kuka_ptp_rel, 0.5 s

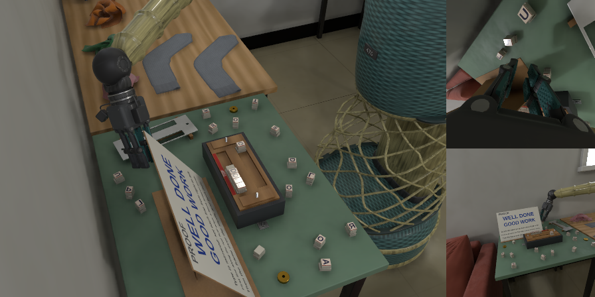R joints 99 13 74 61 130 66 89, 919 121 88, -8 49 -87, -78 -58 -25, 23. Torso joints 478. Camera 973 863 822, -24 -67 -70, -94 35 -2

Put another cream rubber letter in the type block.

PTP_REL {A1 -3.31, A2 -7.50, A3 1.02, A4 -11.51, A5 5.20, A6 -1.34, A7 12.00}
